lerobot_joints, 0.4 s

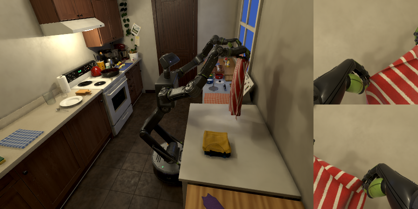R joints 119 34 -67 73 71 -61 37, 615 -136 1439, 59 33 -73, 75 11 66, 0, tips 16 45 122, 21 58 126, 4 54 124, -12 52 121, -28 53 109. L joints 114 31 -59 74 65 -66 34, 614 131 1436, 59 -32 -74, -74 13 -65, 0, tips 15 -42 123, 22 -54 125, 5 -54 125, -13 -49 122, -28 -52 109. Torso joints 412. Base. Camera 343 -1412 1795, -27 83 -49, 96 24 -11
{"right_j1.pos": 118.7, "right_j2.pos": 33.6, "right_j3.pos": -67.2, "right_j4.pos": 73.3, "right_j5.pos": 70.6, "right_j6.pos": -60.9, "right_j7.pos": 37.2, "right_grip.pos": 0, "right_thumb_x.pos": 16.4, "right_thumb_y.pos": 44.8, "right_thumb_z.pos": 121.6, "right_index_x.pos": 21.1, "right_index_y.pos": 58.4, "right_index_z.pos": 125.7, "right_middle_x.pos": 3.7, "right_middle_y.pos": 53.6, "right_middle_z.pos": 123.5, "right_ring_x.pos": -12.1, "right_ring_y.pos": 52.0, "right_ring_z.pos": 121.4, "right_little_x.pos": -27.8, "right_little_y.pos": 53.5, "right_little_z.pos": 109.1, "left_j1.pos": 113.9, "left_j2.pos": 31.3, "left_j3.pos": -58.5, "left_j4.pos": 73.8, "left_j5.pos": 65.3, "left_j6.pos": -65.5, "left_j7.pos": 34.4, "left_grip.pos": 0, "left_thumb_x.pos": 15.5, "left_thumb_y.pos": -41.9, "left_thumb_z.pos": 122.8, "left_index_x.pos": 21.7, "left_index_y.pos": -54.4, "left_index_z.pos": 124.7, "left_middle_x.pos": 4.6, "left_middle_y.pos": -53.9, "left_middle_z.pos": 124.7, "left_ring_x.pos": -12.8, "left_ring_y.pos": -49.3, "left_ring_z.pos": 121.7, "left_little_x.pos": -27.5, "left_little_y.pos": -51.6, "left_little_z.pos": 109.4, "t1.pos": 412.4, "forward.pos": 0.0, "left.pos": 0.0, "turn_left.pos": 0.0}

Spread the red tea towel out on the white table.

{"right_j1.pos": 114.5, "right_j2.pos": 27.7, "right_j3.pos": -66.3, "right_j4.pos": 60.3, "right_j5.pos": 68.1, "right_j6.pos": -50.5, "right_j7.pos": 29.1, "right_grip.pos": 0, "right_thumb_x.pos": 17.3, "right_thumb_y.pos": 56.7, "right_thumb_z.pos": 116.5, "right_index_x.pos": 20.2, "right_index_y.pos": 46.5, "right_index_z.pos": 121.4, "right_middle_x.pos": 3.8, "right_middle_y.pos": 52.1, "right_middle_z.pos": 122.8, "right_ring_x.pos": -12.1, "right_ring_y.pos": 51.9, "right_ring_z.pos": 121.4, "right_little_x.pos": -27.7, "right_little_y.pos": 53.4, "right_little_z.pos": 109.1, "left_j1.pos": 110.6, "left_j2.pos": 25.3, "left_j3.pos": -58.0, "left_j4.pos": 60.7, "left_j5.pos": 62.8, "left_j6.pos": -54.2, "left_j7.pos": 26.0, "left_grip.pos": 0, "left_thumb_x.pos": 17.3, "left_thumb_y.pos": -56.7, "left_thumb_z.pos": 116.8, "left_index_x.pos": 20.6, "left_index_y.pos": -45.0, "left_index_z.pos": 120.9, "left_middle_x.pos": 4.7, "left_middle_y.pos": -50.3, "left_middle_z.pos": 123.1, "left_ring_x.pos": -12.8, "left_ring_y.pos": -49.3, "left_ring_z.pos": 121.8, "left_little_x.pos": -27.1, "left_little_y.pos": -52.3, "left_little_z.pos": 109.4, "t1.pos": 412.4, "forward.pos": 0.0, "left.pos": -0.1, "turn_left.pos": 0.0}
